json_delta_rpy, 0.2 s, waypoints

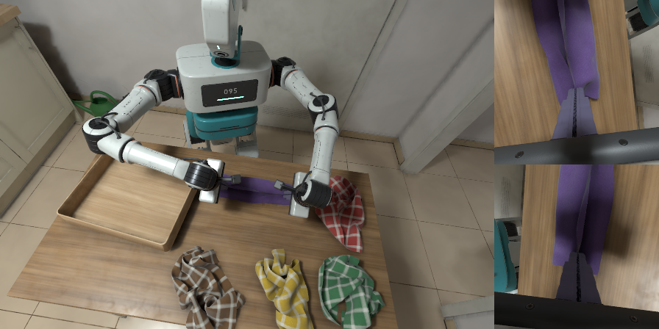R 406 -82 31, -36 31 -88, 81 -36 -46, 2. L 496 129 32, -48 6 -87, -81 36 47, 2. Base. Camera 870 -168 800, -56 20 -80, 26 96 6

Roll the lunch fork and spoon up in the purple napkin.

{"right": {"position": {"x": 0.0, "y": 0.3, "z": 0.0}, "rotation": {"roll": 0.0, "pitch": -0.1, "yaw": 0.0}}, "left": {"position": {"x": -0.1, "y": -0.1, "z": -0.5}, "rotation": {"roll": 0.1, "pitch": -0.2, "yaw": 0.0}, "grip": 0.02}}
